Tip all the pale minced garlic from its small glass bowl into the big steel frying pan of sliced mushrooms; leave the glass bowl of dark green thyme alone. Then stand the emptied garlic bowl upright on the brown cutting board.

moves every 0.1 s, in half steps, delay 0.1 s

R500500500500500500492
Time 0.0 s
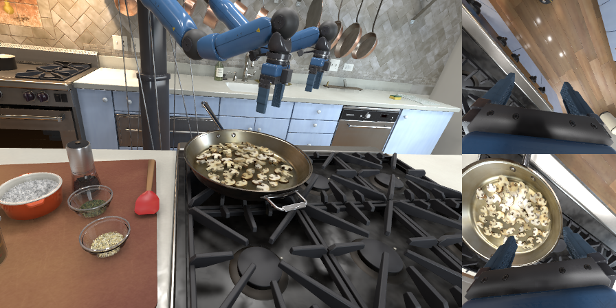C527 R536552427500600500557500582094e472515471 L597550516500600500557500582094e534514560

R493502490
R483504471499500499484
R466508445493502496500
R453512419486506495482 L497498500
R441512402480508492500
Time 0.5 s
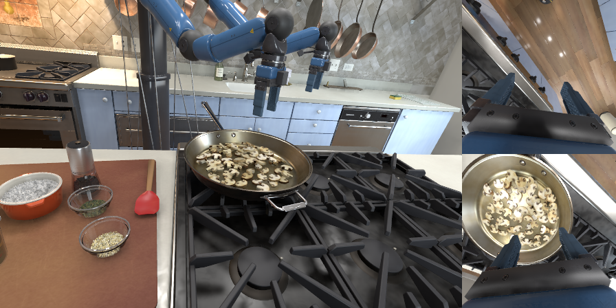C527 R529554416502600494559503581070e468517468 L597550516500600500557500582094e534514560

R430512395474510490493
R425510396471510490500
R422508399473510491492
R421508400473510491500
R418508403471510490492
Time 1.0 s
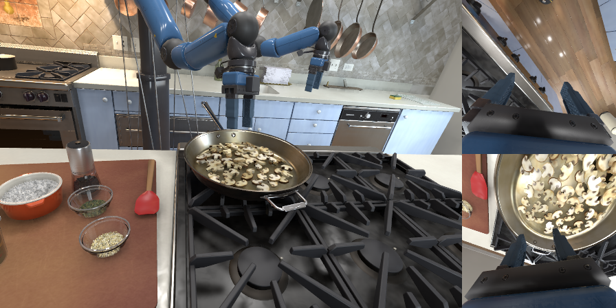C527 R508557387509595470567517572055e454525464 L597549516500600500557500582094e534514560

R414508407473510488500
R410510409474512490492
R407512412473512491500
R406514416471510490500
R404518418471510490500
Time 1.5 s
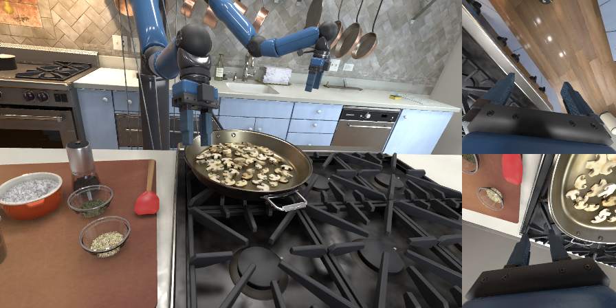C527 R483560362514582445576527560039e439532463 L597550516500600500557500582094e534514560

R405522421471510490500
R408526426474510490500
R415528433478508491500
R431526448486506495500
R452522467491504498500
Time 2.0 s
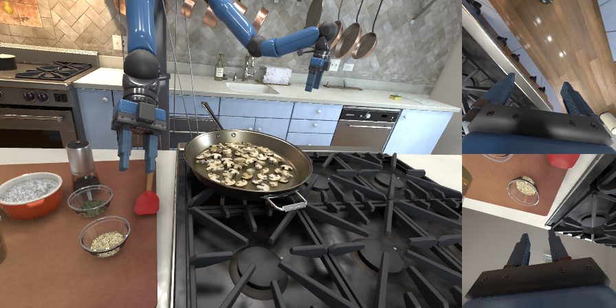C527 R459567343514568428582532547039e427534462 L597549516500600500557500582094e534514560

R475512483
R491504495 L501500501
hold
hold
hold
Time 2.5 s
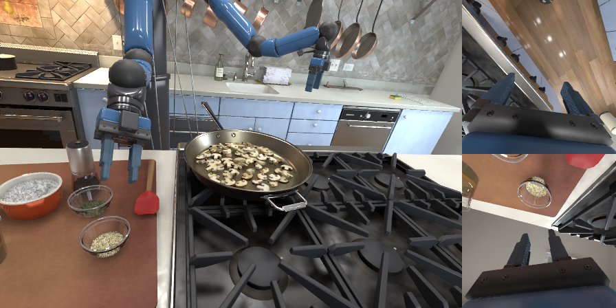C527 R456569341514567427583533546039e426534461 L597550516500600500557500582094e534514560

hold
R500500500 L499500499
R500510500e500510500 L500510500e500512500
R500528500e500528500 L500528500e500530500
R500542500e500540500 L499542501e499542501
R500548500e500542500 L500550500e499544501
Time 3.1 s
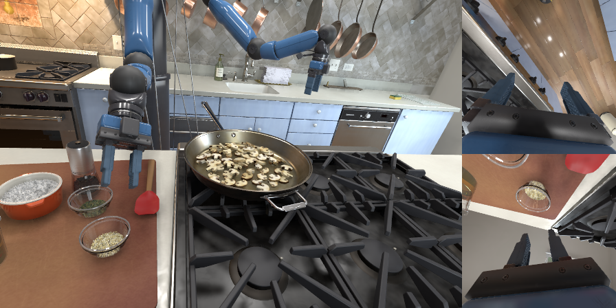C527 R455574341514567427583533546039e426539461 L597555516500600500557500582094e534520560

R500546500e500540500 L500548500e499542501
R500542500e500540500 L500540500e500540500
R500530500e500540500 L500528500e501538499
R499512501e500526500 L499512501e501524499
hold
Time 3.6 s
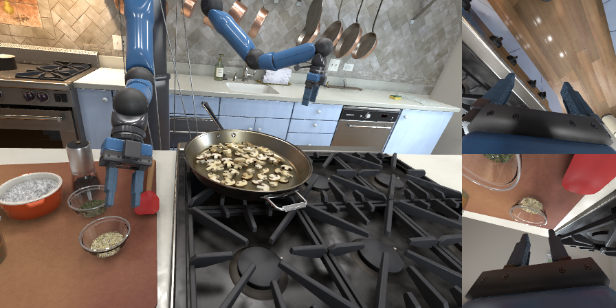C527 R456584340514567427583533546039e426550461 L597565516500600500557500582094e534530560

hold
hold
hold
R505522494
R511544488
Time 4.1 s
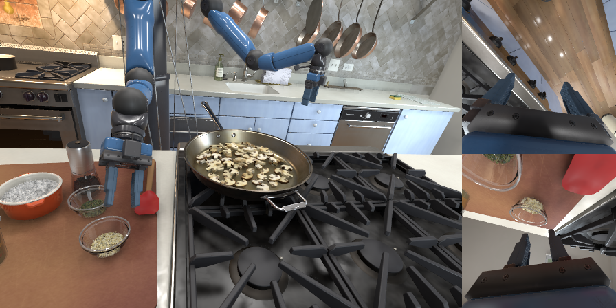C527 R456586340514567427583533546039e426549460 L597565516500600500557500582094e534530560

R514552485500498500500
R512550484500498500496
R506542484 L500500500
R504530487
R501514493500500500496
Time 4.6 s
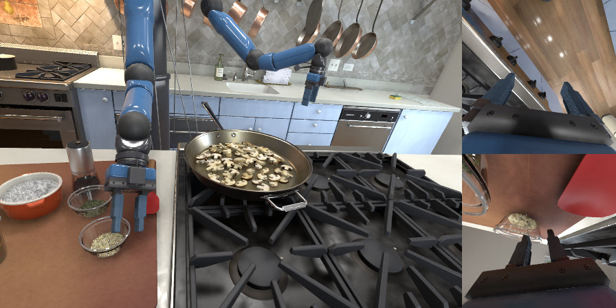C527 R459598336515567427582533546035e428544454 L597565516500600500557500582094e534529560

hold
R500498503500500500496
hold
R500500500501500499496
hold
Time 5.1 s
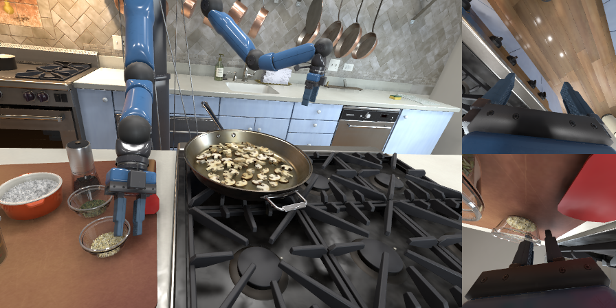C527 R459599336515567427582532547022e429543454 L597565516500600500557500582094e534529560

R499500499500500500496
R499500501
R499498501500500500496
hold
R500498500500500500496
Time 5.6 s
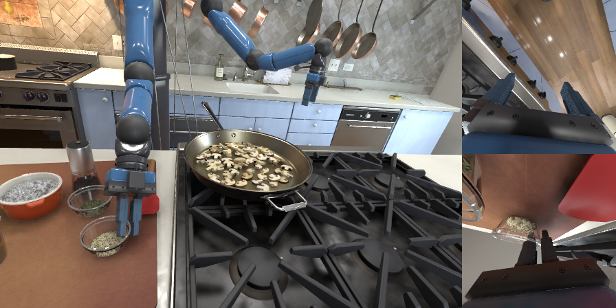C527 R458599336515567427582532547015e428543454 L597565516500600500557500582094e534529560

hold
R501500501500500500497
hold
R500500500
hold
hold
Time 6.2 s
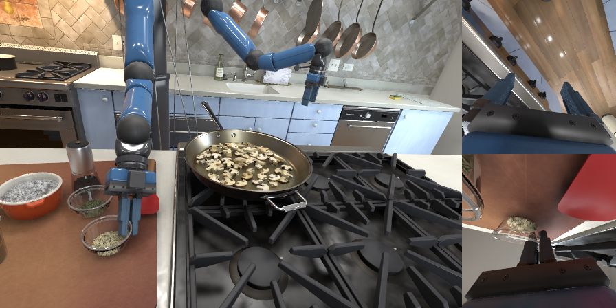C527 R459599336515567427582532547010e429543454 L597565516500600500557500582094e534529560

R500478500500500500497
R500452500
R503418503
R507394510
R515378516500498500500
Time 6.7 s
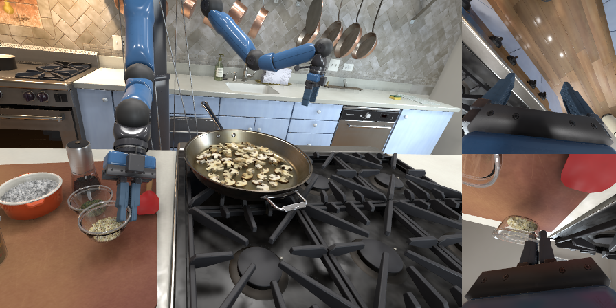C527 R460582336515567427582532547009e428545456 L597565516500600500557500582094e534529560

R524376522500494500500
R538382535499492501500
R555396550499490501500
R574426568500486500500
R588454581500482500500
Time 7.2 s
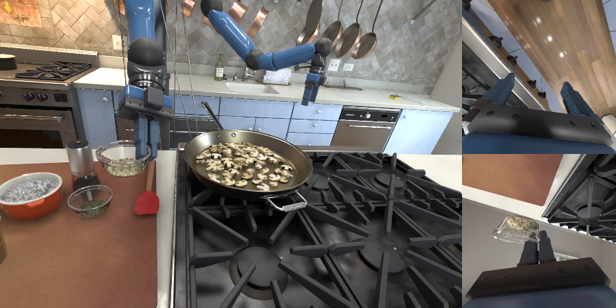C527 R472554348521567429578532553009e433546459 L597565516500600500557500582094e534529560

R596482588500480500500
R599500591501480499500
R599508591501484490500
R601510588503492481500
R603512586506500473500
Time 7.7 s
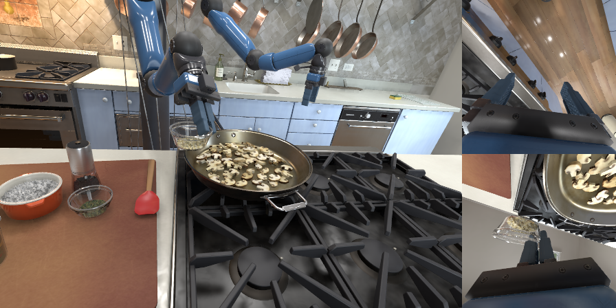C527 R499553372536566433572526564009e440552471 L597565516500600500557500582094e534529560

R603510583507504466500
R601510585511506461500
R601510585513504463500
R596514582513500468500
R584514574512498475500
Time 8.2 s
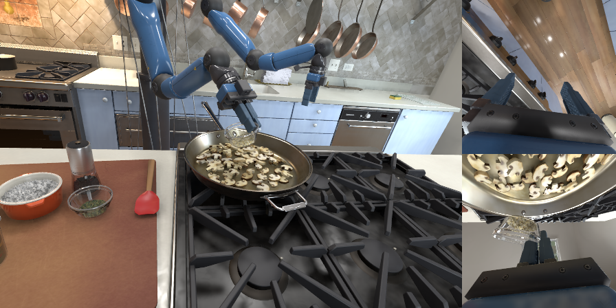C527 R528556396553557438578495563009e444556483 L597565516500600500557500582094e534529560

R562512557508496486500
R540510539503494494500
R518506519
hold
R499498499500498500500
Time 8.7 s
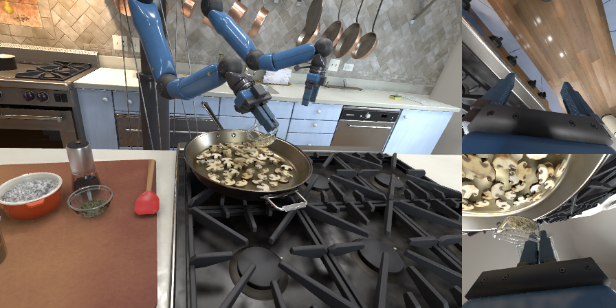C527 R538559405559556441576488564009e446557486 L597565516500600500557500582094e534529560

hold
hold
hold
hold
R499494499505504491500
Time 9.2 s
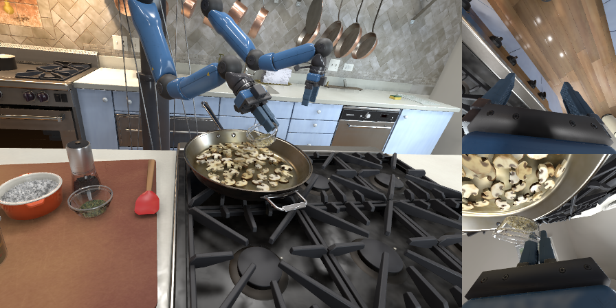C527 R538559405559556442575488565009e446556486 L597565516500600500557500582094e534529560

R500490497509508481500
R498488496514512472500
R497484494521514465500
R494482492527514459500
R493482490529514456500
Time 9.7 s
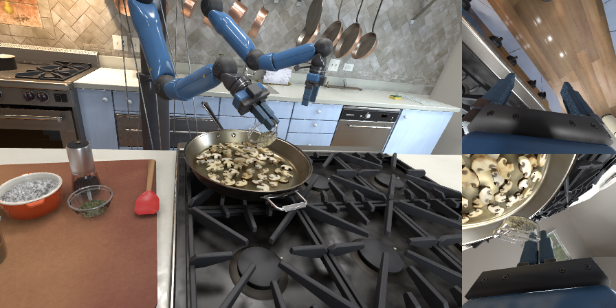C527 R537555403568548444574456551009e442558486 L597565516500600500557500582094e534529560

R493484490532514456500
R491484489534512457500
R488486489534510457500
R487490488535510459500
R488492489538508459500
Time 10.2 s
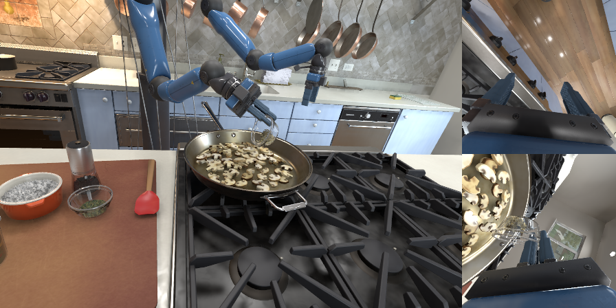C527 R534552400578535449551417522009e438559485 L597565516500600500557500582094e534529560

R487492488539506460500
R487496488538504462500
R487498488538504462500
R487500488541502464500
R488502486542500466500
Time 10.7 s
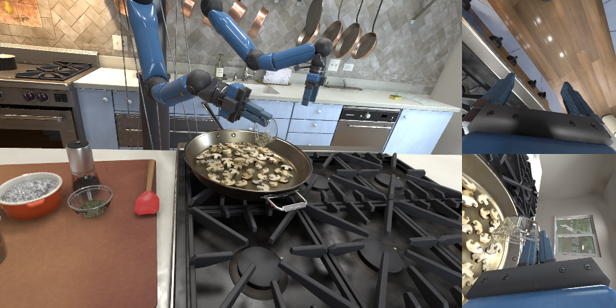C527 R531551396587522456517403485009e434560484 L597565516500600500557500582094e534529560

R490504488542498466500
R490506488542498466500
R491506489543496468500
R494506492538496473500
R495506493529496480500
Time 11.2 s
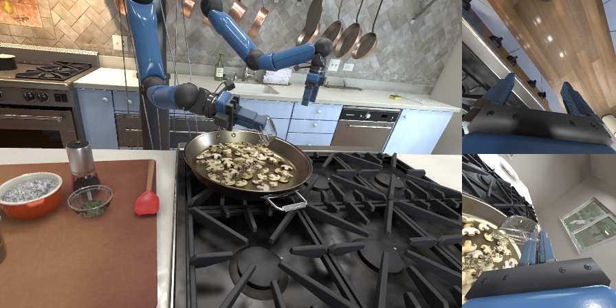C527 R529553393593510465489416448009e432559481 L597565516500600500557500582094e534529560

R498504496518496486500
R499500499510498493500
R499500501
hold
hold
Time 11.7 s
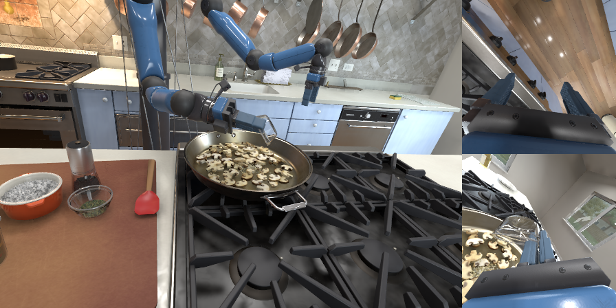C527 R528554392594507467485422440009e432559480 L597565516500600500557500582094e534529560

hold
R493498490492504506500
R485496478484506512500
R479492467475510518500
R474490460466512526500
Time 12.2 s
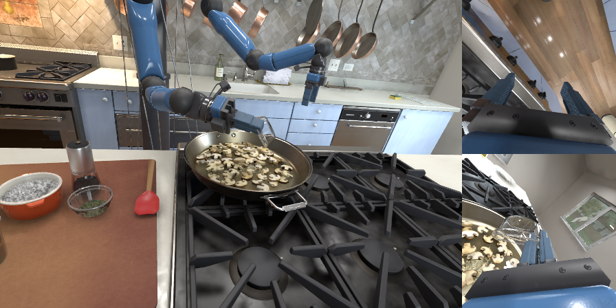C527 R526553388592511462490414450009e432558479 L597565516500600500557500582094e534529560

R470492456460512531500
R470494453460512534500
R468494452461512537500
R468496452462510538500
R470498450464508540500
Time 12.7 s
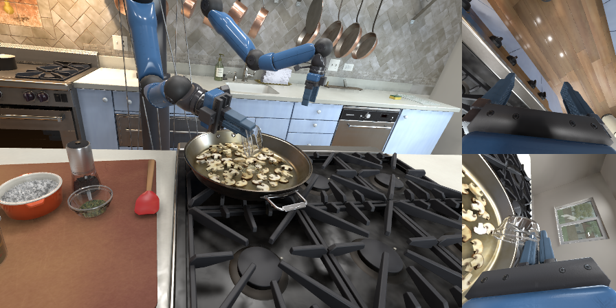C527 R517552375581523446518403485009e432557475 L597565516500600500557500582094e534529560

R468500449465506541500
R467504450466506543500
R464506451468504544500
R464508451471502547500
R461508451472502548500
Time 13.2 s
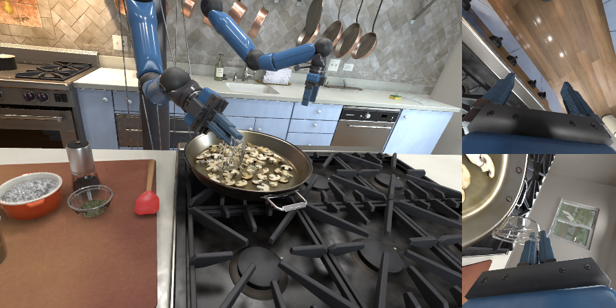C527 R508553361566535434557419513009e434553469 L597565516500600500557500582094e534529560

R458510451475500548500
R454514452478498550500
R450516454480498552500
R446516456481496550500
R440516459485494552500
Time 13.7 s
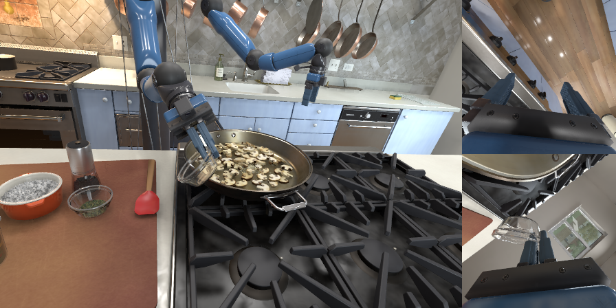C527 R494557347547548426587459529009e435548462 L597565516500600500557500582094e534529560

R435520462487492553500
R431526466490490553500
R428536469492488553500
R429548471495486553500
R432562473497484551500
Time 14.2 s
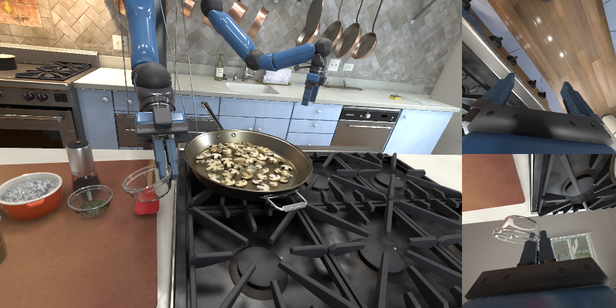C527 R475567338528561425591509541009e432544456 L597565516500600500557500582094e534529560

R441578479499486543500
R453586484501488534500
R467580489501494520500
R481570494500498508500
R491554498
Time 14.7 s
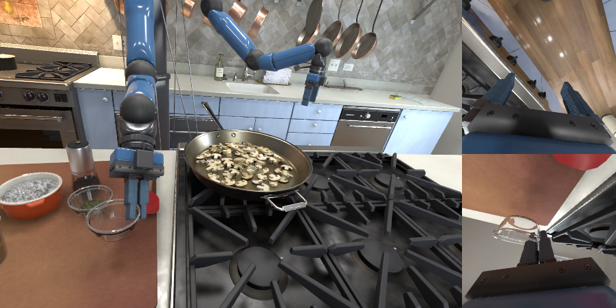C527 R464589333517567428581532549009e431541452 L597565516500600500557500582094e534529560

R496540499
R499532501
R499524501
R500516500
R500512500
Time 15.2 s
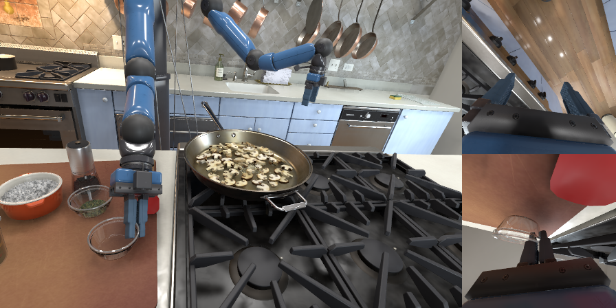C527 R463598333517567428581532549009e431539450 L597565516500600500557500582094e534529560

R499508501
hold
hold
hold
R500500500500502500533
hold
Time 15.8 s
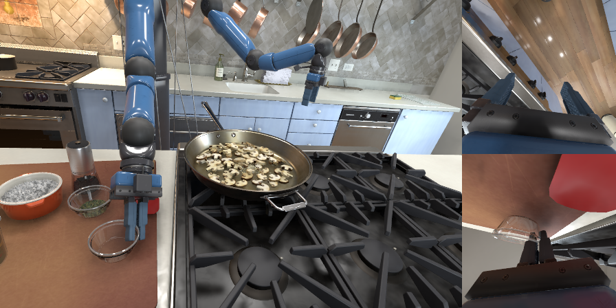C527 R463598333517567428581532548009e431539450 L597565516500600500557500582094e534529560

R500500500500500500500
hold
hold
hold
R500496503
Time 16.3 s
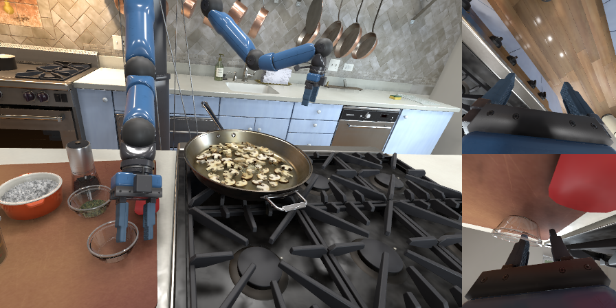C527 R463599333517567428581532548042e431539450 L597565516500600500557500582094e534529560

R498482511
R494466522
R492438533
R491416543
R489408544
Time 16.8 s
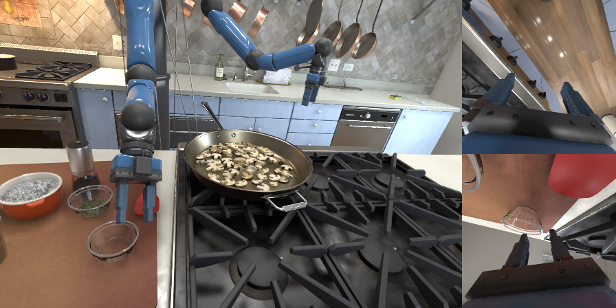C527 R462586340517567428581532548042e428548459 L597565516500600500557500582094e534529560

R490410537
R493430526
R496456516
R499478507
hold
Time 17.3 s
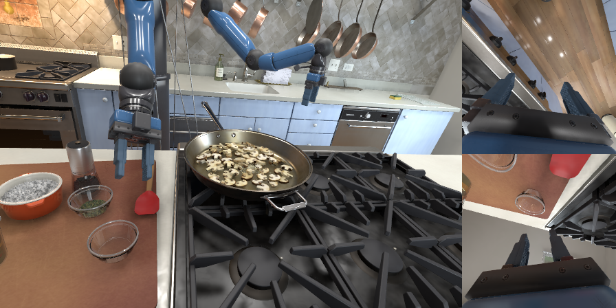C527 R460570347517567428581532548042e427551463 L597565516500600500557500582094e534529560

hold
hold
hold
hold
hold
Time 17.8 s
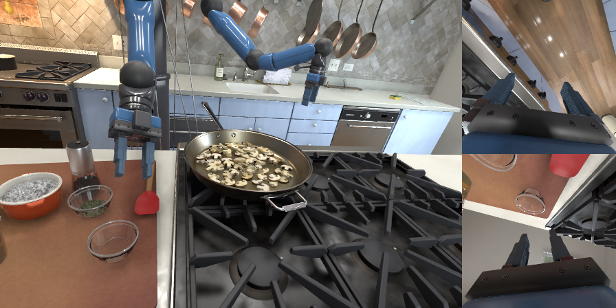C527 R460570347517567428581532548042e427551463 L597565516500600500557500582094e534529560

hold
hold
hold
hold
hold
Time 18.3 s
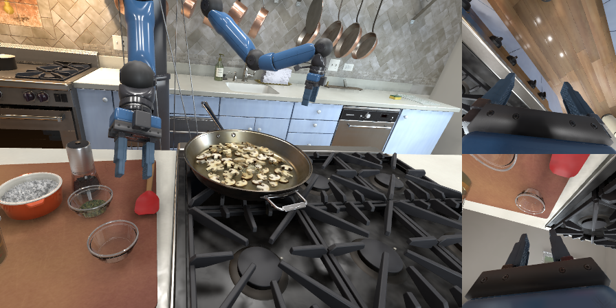C527 R460570347517567428581532548042e427551463 L597565516500600500557500582094e534529560

done
